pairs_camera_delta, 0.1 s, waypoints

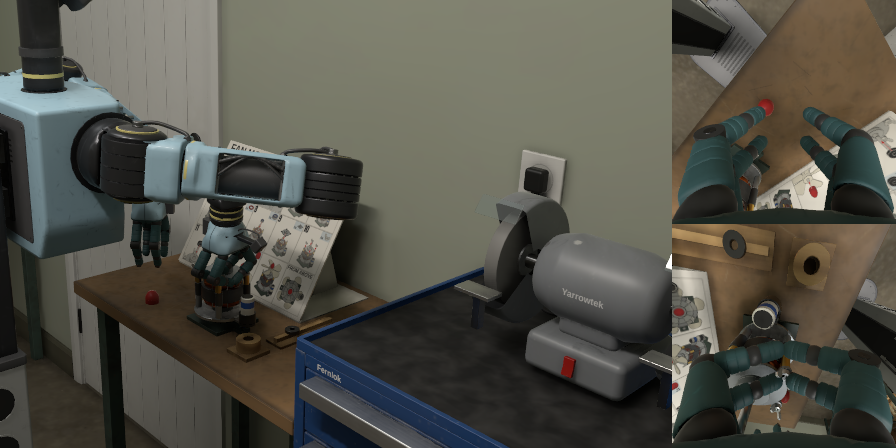R -204 115 1533, -7 91 42, -60 30 -74, 0, tips 19 -7 108, 19 7 108, -19 9 108, -19 -9 109. L -374 63 1688, -3 95 32, 3 -32 95, 38, tips 19 27 131, 19 -27 132, -19 -27 132, -19 27 131. Base. Camera 705, 3 -95 -32

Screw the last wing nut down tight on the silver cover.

R: position x=-7 y=+1 z=-7 rotation rx=-7.4 ry=+28.6 rz=+9.5 thumb thumb_x=+0 thumb_y=+1 thumb_z=-1 index index_x=+0 index_y=-1 index_z=-1 middle middle_x=+0 middle_y=-2 middle_z=-1 ring ring_x=+0 ring_y=+2 ring_z=-1 | L: position x=+0 y=+0 z=+0 rotation rx=+0.0 ry=+0.4 rz=+0.3 grip=-1 thumb thumb_x=+0 thumb_y=-1 thumb_z=+0 index index_x=+0 index_y=+0 index_z=+0 middle middle_x=+0 middle_y=+0 middle_z=+0 ring ring_x=+0 ring_y=+0 ring_z=+0 | base forward=+0 left=+0 turn_left=+0.0
